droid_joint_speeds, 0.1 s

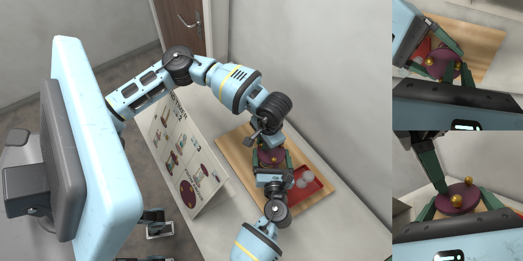R joints 83 -1 -56 57 -67 38 112, 612 188 133, 16 98 -14, 99 -16 -1, 95. L joints 127 33 -99 80 -80 89 68, 584 209 163, 0 0 -100, -37 93 0, 16. Torso joints 421. Base. Camera 402 -124 886, -4 50 -86, 99 -9 -10

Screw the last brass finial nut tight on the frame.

[0.00, 0.00, 0.00, 0.00, 0.00, 0.00, 0.00, 0.24, -0.09, 0.02, 0.14, 0.02, -0.13, 0.06, -2.06, 0.94, 0.000, 0.000, 0.000, 0.00]
